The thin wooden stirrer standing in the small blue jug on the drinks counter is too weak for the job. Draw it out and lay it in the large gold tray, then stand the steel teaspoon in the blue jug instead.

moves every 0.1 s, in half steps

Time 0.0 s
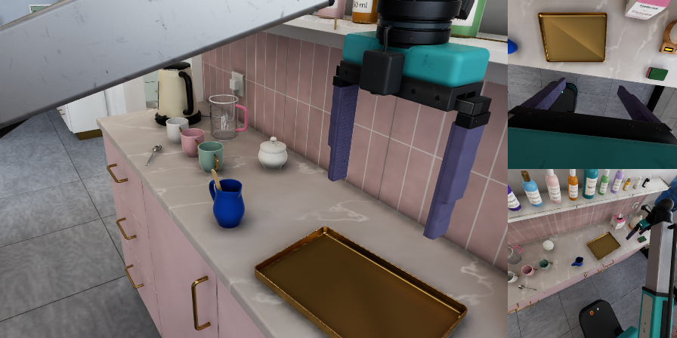C527 R538558345500600500554500416128e515497345

R500500500500500500494
R491504514501500498500
R475510536504498495486
R459516560505496491500
R450520576506494489490
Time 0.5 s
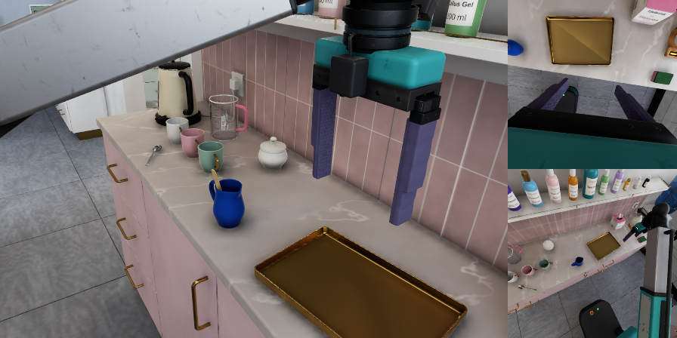C527 R532561355505600503556500417106e508499350

R445524583508494488500
R443524584508496488492
R443524584508496490500
R445522585508494490491
R445524585508494488500
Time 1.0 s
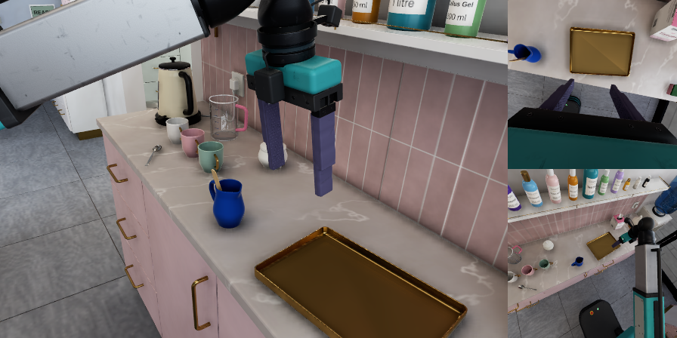C527 R517567377515598509560498420088e486506365

R443524584508494488492
R443524584508494488500
R445524585508494490492
R445524585508494490500
R445522585510496489491
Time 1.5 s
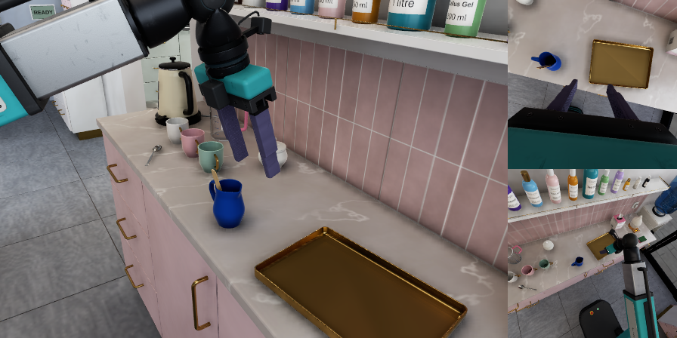C527 R502574400526595517564497423064e464514380

R443522584510496489500
R443522584508494488492
R443524584508494490500
R443522584508494490492
R445522583508494488500
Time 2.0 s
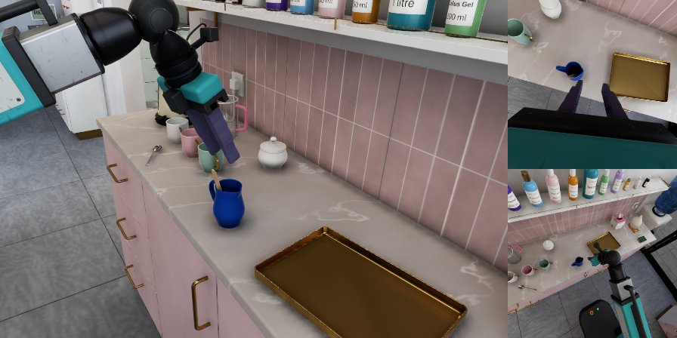C527 R487580423535590525567495426047e444523393

R447522579508494488497
R455518565507496492500
R467512548506496496500
R482506528503498497500
R492502510
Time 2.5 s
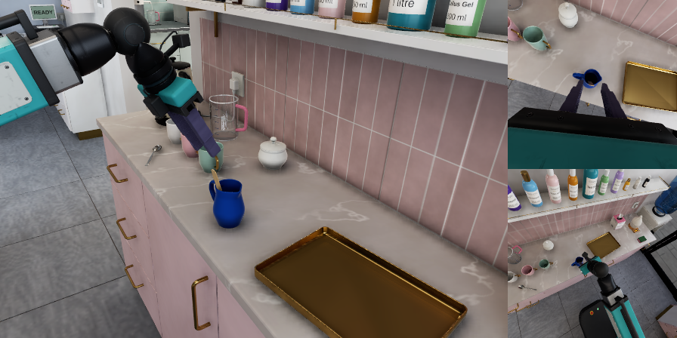C527 R478583436540587529568493427044e431529402

hold
R500500500
hold
hold
R504522501502498501500
R508546502
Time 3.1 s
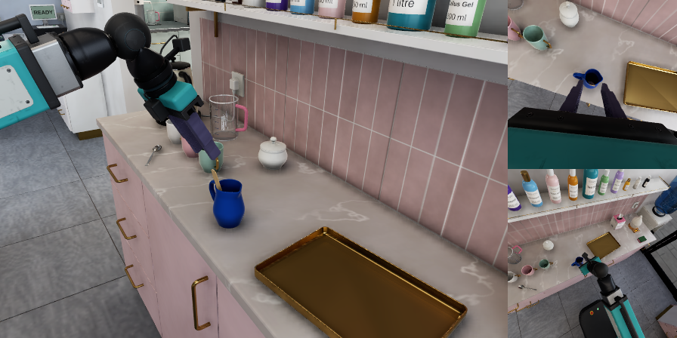C527 R479586437539587530569494428044e431531402

R510558503504500501500
R508556502503500503500
R506548502503500503500
R506538502
R504522501
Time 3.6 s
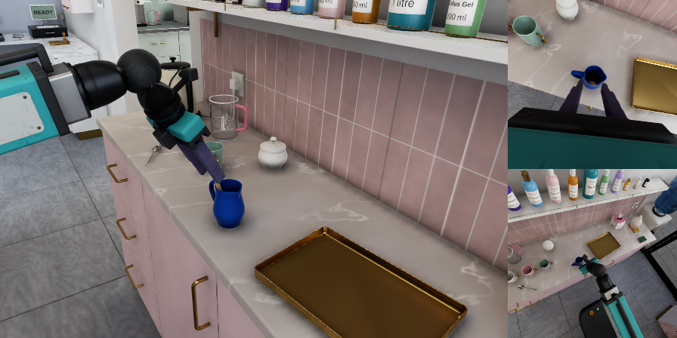C527 R481599437538587532569497427044e433542401

hold
hold
R501500498500500500468
hold
R500500500
hold
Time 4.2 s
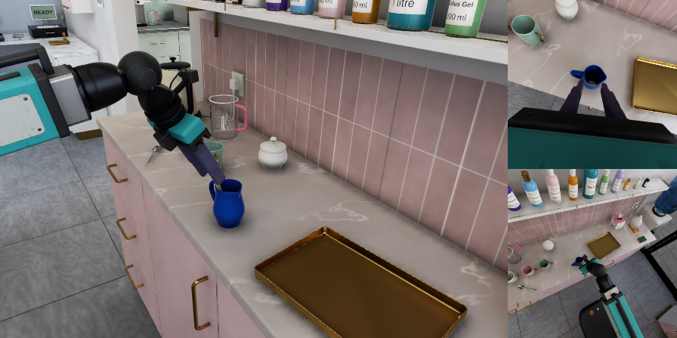C527 R481599437538587532569497427032e434543401

hold
hold
hold
hold
R500472500500500500494
R499440502
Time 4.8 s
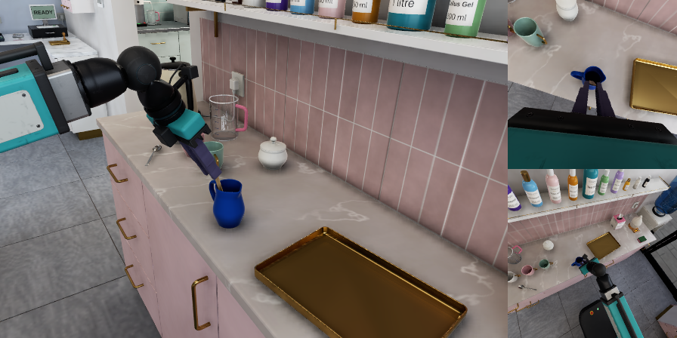C527 R481596437538587532569497427017e433541401

R499416502
R501406503
R504396501
R507398498496498501500
R518428491484492503500
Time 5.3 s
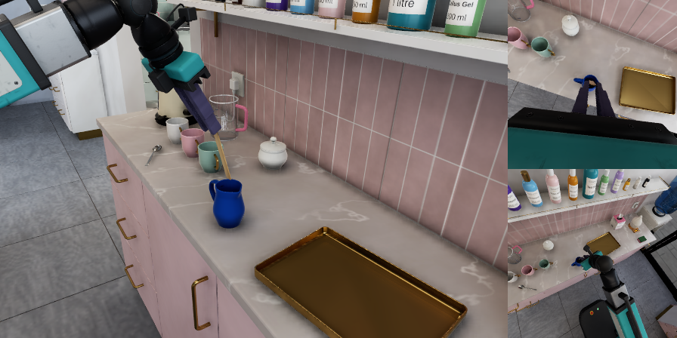C527 R482570437537588530570495428017e435520402

R529466482475484506500
R538502479470480507500
R539526477468480506500
R538534475467482506500
R538534475467482506500
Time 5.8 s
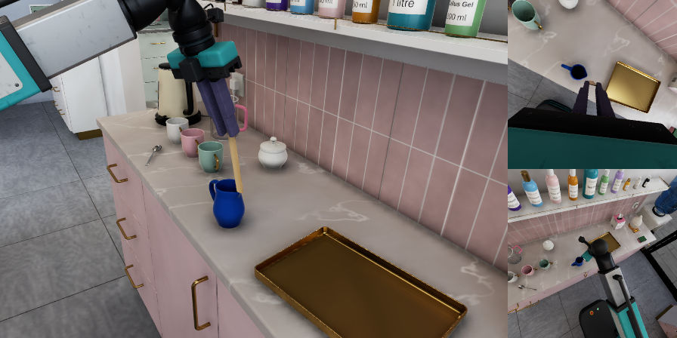C527 R491573431528596510582482445017e451514410

R540534475467480506500
R540532475466480508500
R538532475468480508500
R540532475468480506500
R540530475467482506500
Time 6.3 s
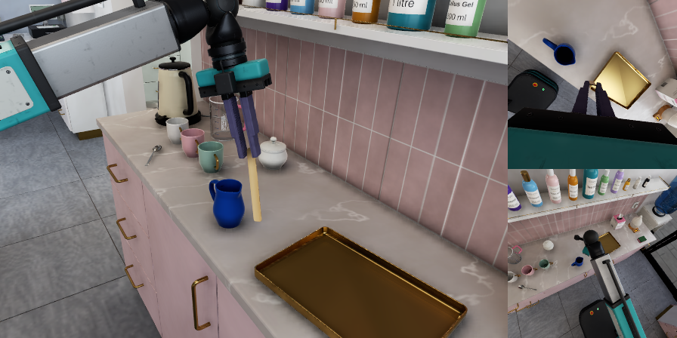C527 R502582424521597485592475468017e466520420

R539530477467482506500
R540530475468480506500
R540528473468480506500
R542528476468480506500
R542528476467480506500
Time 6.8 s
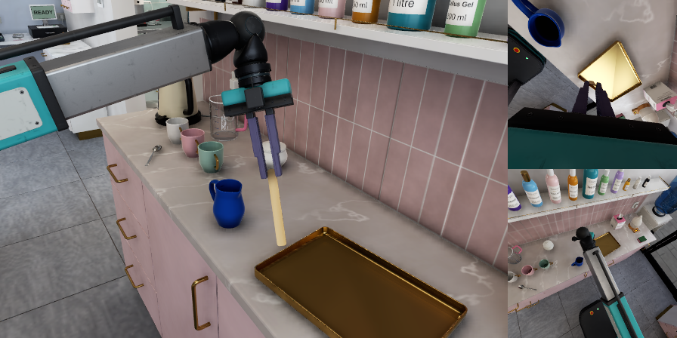C527 R513590417519590461597476493017e477530430

R542528476467480506500
R542528476468480506500
R542528476468480506500
R544528476467480506500
R543530478467480506500
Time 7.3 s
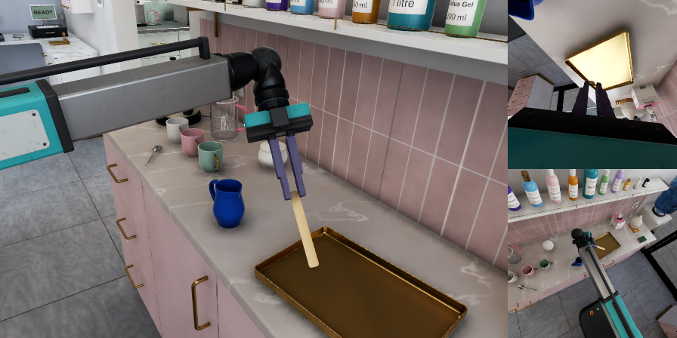C527 R524598411523576439597484517017e486545438

R545534479468480506500
R548544476468480506500
R550554474468480506500
R550568476471482505500
R545574479478486503500
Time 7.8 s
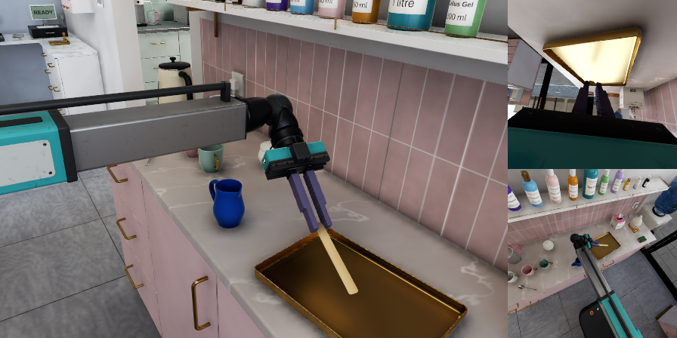C527 R537612404531558425593498536017e494567443

R530566487487492502500
R513554494496496501500
R503544499
R500540500
R500536500
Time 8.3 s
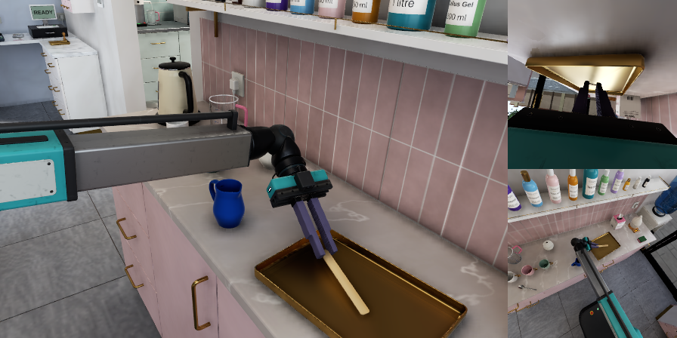C527 R540625403533555423592500539017e496583443

R500532500
R500520500
hold
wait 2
R500500500500500500519
hold
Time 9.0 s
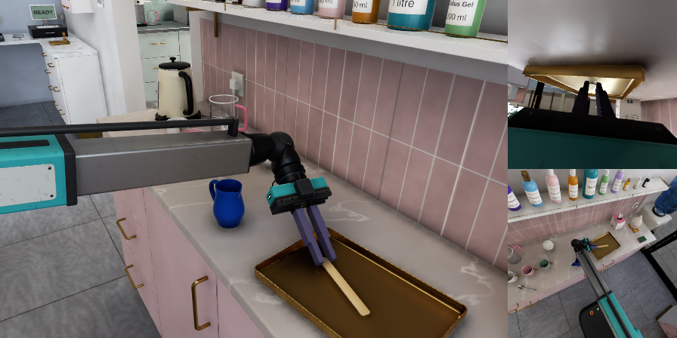C527 R540629403532555423592500539017e496587443

hold
hold
hold
hold
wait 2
R491472508502500501500
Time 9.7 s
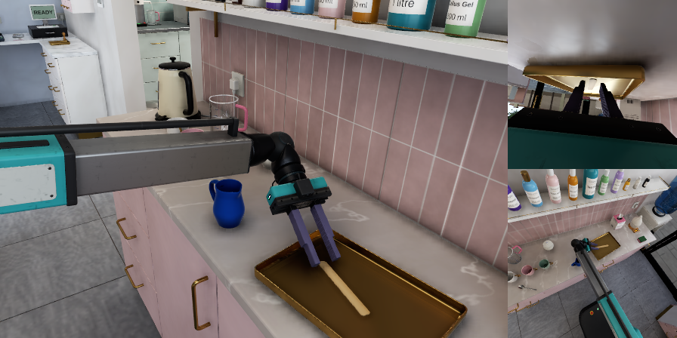C527 R540629403532555423592500539036e496587443

R481444519506502502500
R469424530510504501500
R460420539512504502500
R451422547514504502500
R445428553516506503500
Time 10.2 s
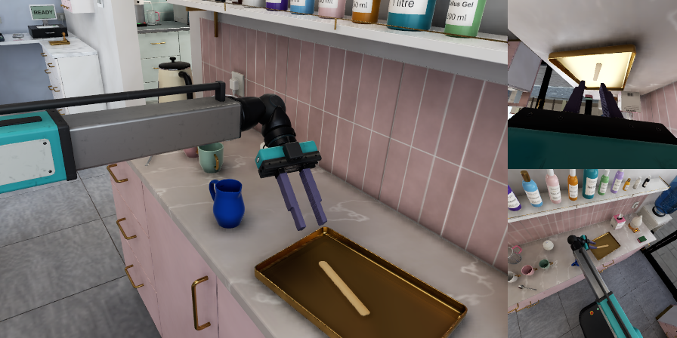C527 R531610412530563428593498536036e490566447

R438438560518506504500
R432446566520508504500
R426458571522508505500
R423468574524508504500
R423476576524508504500
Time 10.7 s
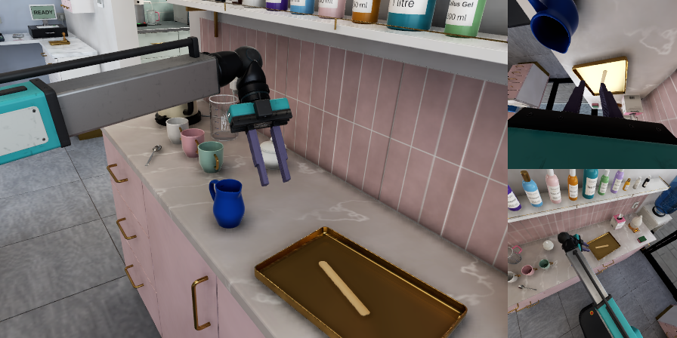C527 R514598428524575438595495530036e477546456

R422484578523508506500
R421492579523508506500
R421496579523510506500
R419500581523510506500
R419502579524508504500
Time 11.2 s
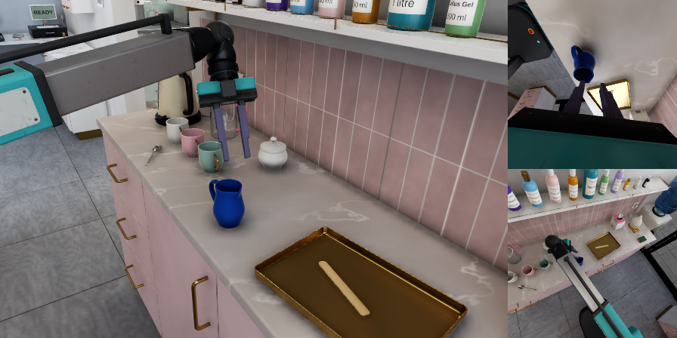C527 R491595451516588456598492520036e463536464

R419504581526508504500
R421502581525508506500
R421502581525508506500
R421504581526508504500
R421504579526508504500
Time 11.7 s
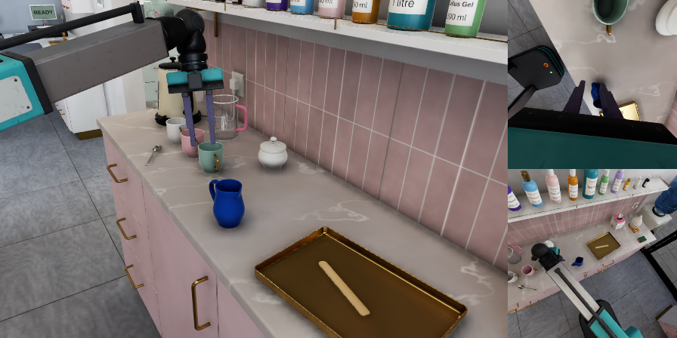C527 R470595473511597476599492511036e447532470

R421506581525508506500
R421510581525508506500
R421514581524508504500
R421518579524508504500
R424524578523508506500
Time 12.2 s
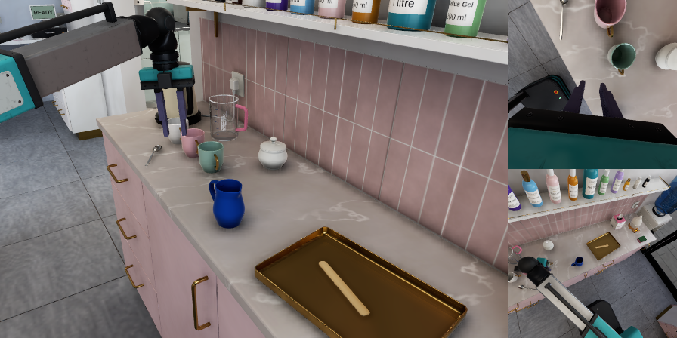C527 R448599495506600498600494502036e431533476

R426534577523508506500
R427544575524508504500
R431554570524506504500
R436560565522506505500
R446570556518504504500
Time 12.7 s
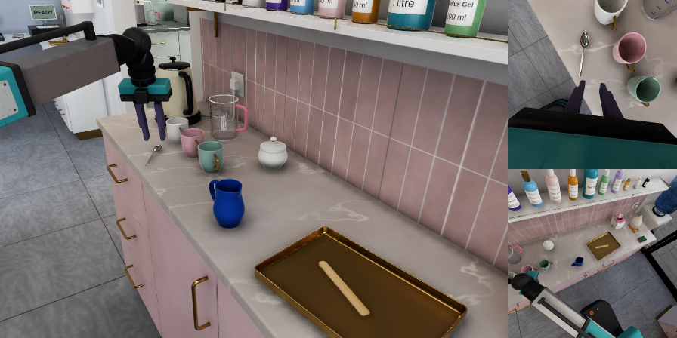C527 R430611514503598518600498495036e416545480

R457572547514504502500
R468560534512504502500
R481544519
R491524508504500501500
hold
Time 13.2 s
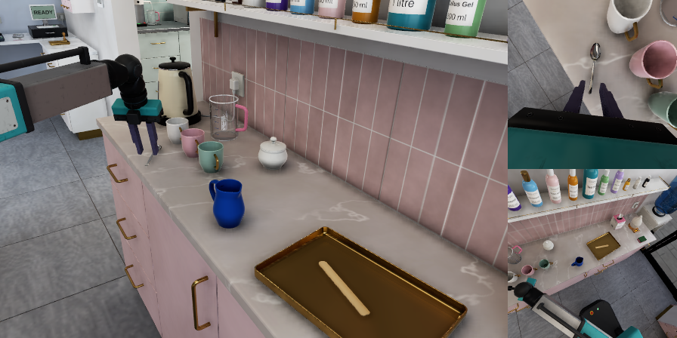C527 R422625522502597526600500492036e410558482

hold
hold
hold
R497518495
R495536490
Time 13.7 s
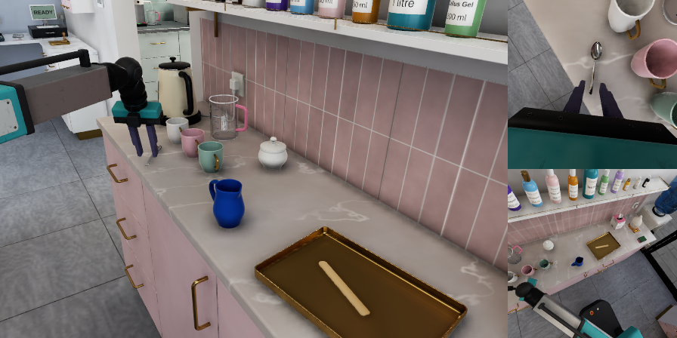C527 R422628522502597526600500492036e410559481

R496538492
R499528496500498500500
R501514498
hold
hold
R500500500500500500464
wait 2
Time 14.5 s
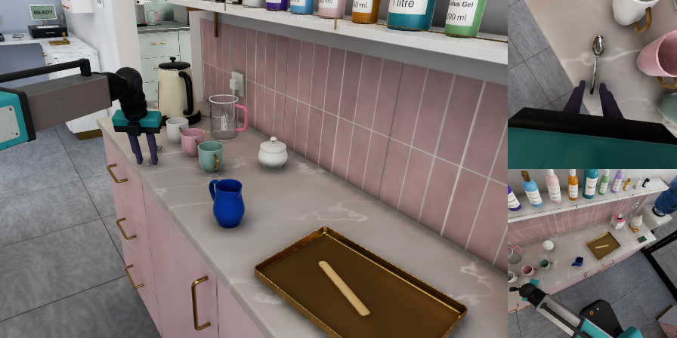C527 R421632521502597526600500493036e409564480

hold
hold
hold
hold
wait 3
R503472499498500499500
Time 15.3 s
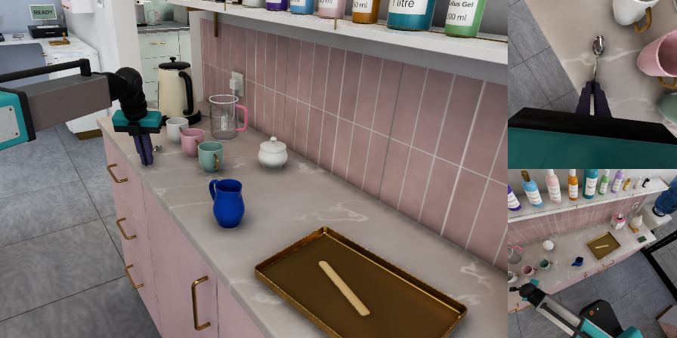C527 R421632521502597526600500493008e409564480

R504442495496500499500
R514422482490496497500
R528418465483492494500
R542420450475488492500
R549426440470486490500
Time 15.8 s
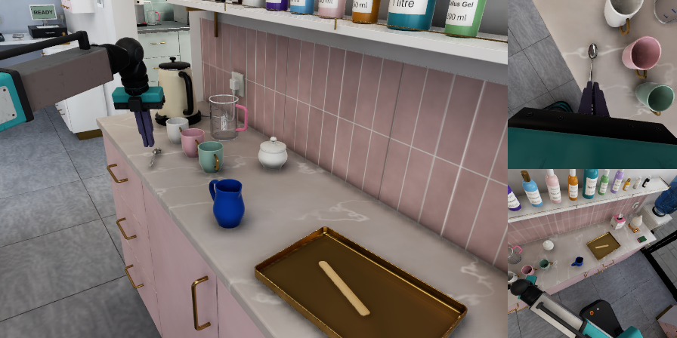C527 R427614514505599515600495499000e413546481

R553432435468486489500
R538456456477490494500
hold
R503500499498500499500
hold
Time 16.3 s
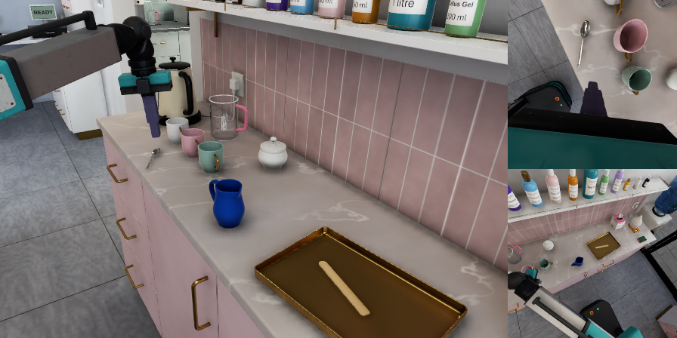C527 R434604505508600500599492507000e417538483

R500500500500500500536
R494514506504502501500
R482536515511504504500
R474554523519506506500
R468562525521506507500
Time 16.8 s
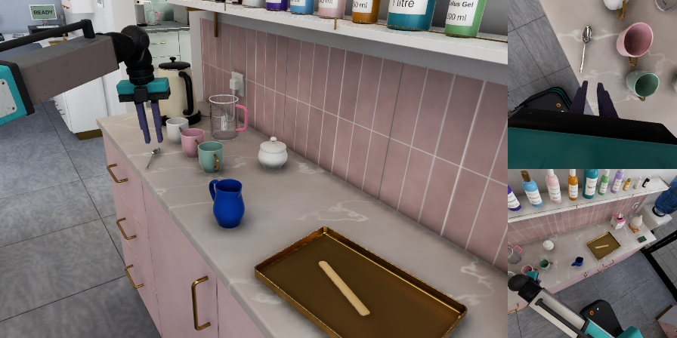C527 R431611508506600507600494504034e415544481

R468564527523508507500
R467566529523508507500
R474562523519506506500
R480558517515504505500
R488548511510502503500
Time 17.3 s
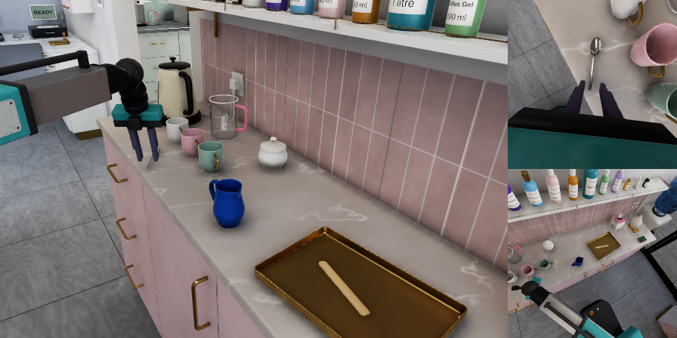C527 R424628514502597524600499497036e411560475

R494534504
R500518500
hold
hold
R500502500500500500464
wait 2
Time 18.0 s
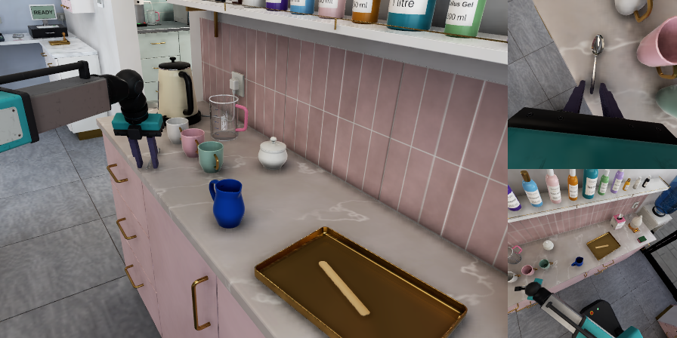C527 R423632515501597526600500497036e411564474

hold
hold
hold
hold
hold
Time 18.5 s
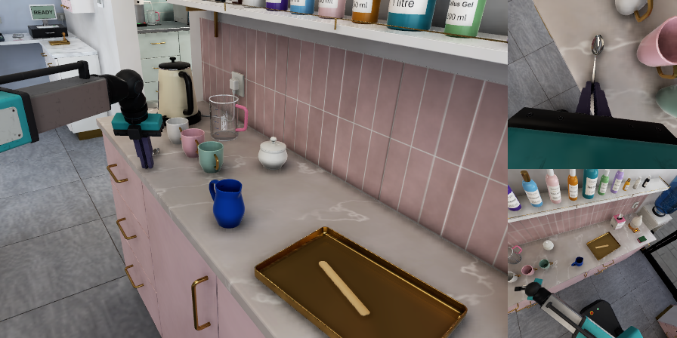C527 R423632515501597526600500497008e411564474

hold
hold
R503472499
R506442496496498499500
R514422482490496497500
R527418469483494494500
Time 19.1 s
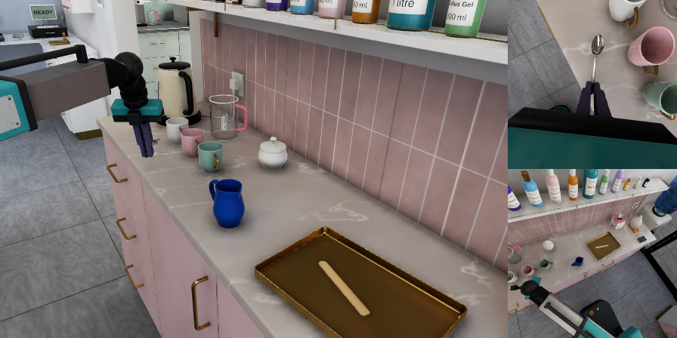C527 R425620512502598522600498499008e412555475

R540420456475490492500
R550424445470486490500
R554430438468486489500
R555434436468486489500
R557438437468486489500
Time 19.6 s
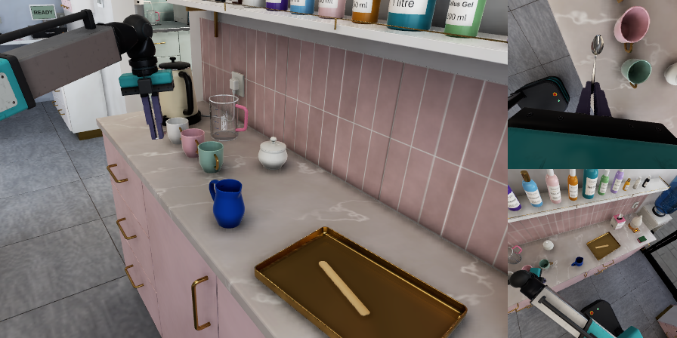C527 R439601497510599495599491513008e419536478

R557440437466486489500
R559446437466486489500
R559450435466484489500
R560454433468484487500
R559458435468486487500
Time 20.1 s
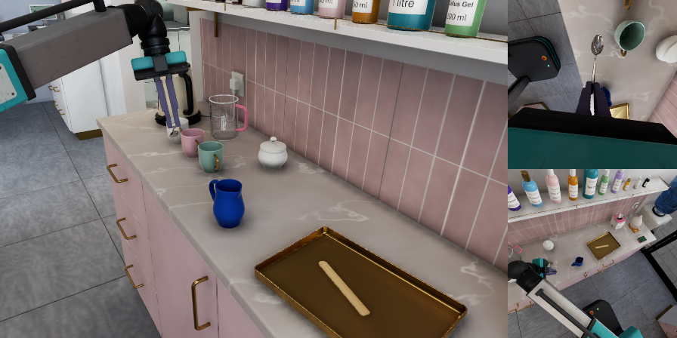C527 R454587479522592469595487530008e426528480

R561462436466486487500
R564464435466486489500
R562468432466486489500
R562472432468484487500
R562478434468484487500
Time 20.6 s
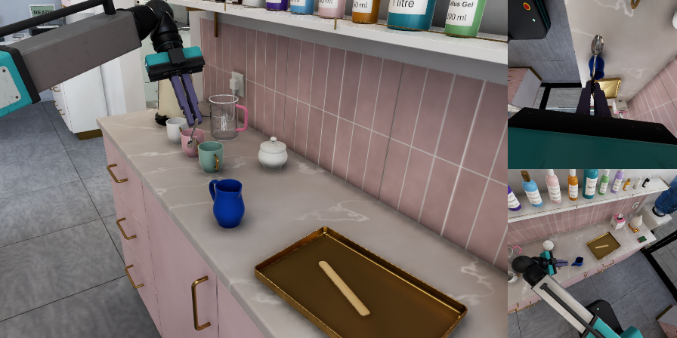C527 R471578461537577447588489546008e431529478

R564482435468486489500
R566486433466486489500
R566486433468484487500
R563488436468484487500
R559490442470486488500
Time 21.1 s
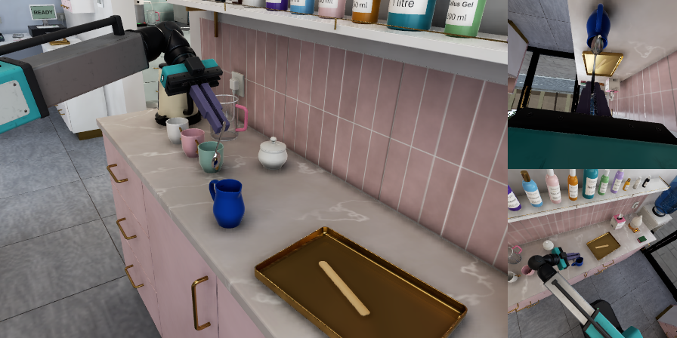C527 R486575445550557434581496558008e437539471

R546494456478490491500
R531496468485494495500
R516496484492496498500
hold
R500500500
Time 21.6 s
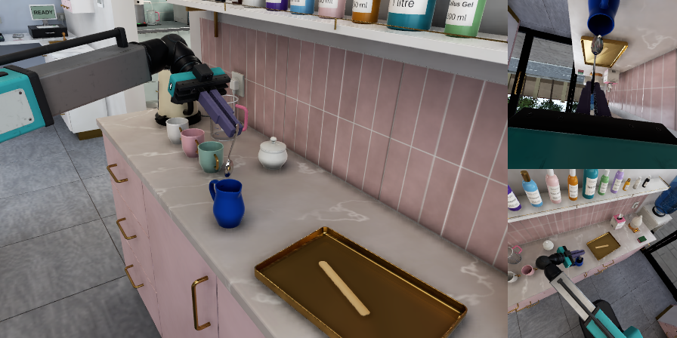C527 R493574438556546431578500563008e439544466

hold
hold
R499530502
R499560502
R500578500
R500580500500500500500
